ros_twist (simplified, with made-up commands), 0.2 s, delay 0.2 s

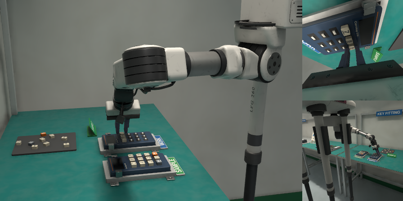R 532 -355 51, -6 -45 -89, 99 -13 0, 18. Base. Camera 844 863 508, -32 -91 -27, -94 33 0

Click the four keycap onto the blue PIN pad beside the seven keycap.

twist: {linear: {x: 0.008, y: -0.004, z: 0.070}, angular: {x: 0.00, y: 0.00, z: 0.09}}
gripper: {position: 0.018}
cmd_vel: {linear: {x: 0.000, y: 0.000}, angular: {z: 0.00}}
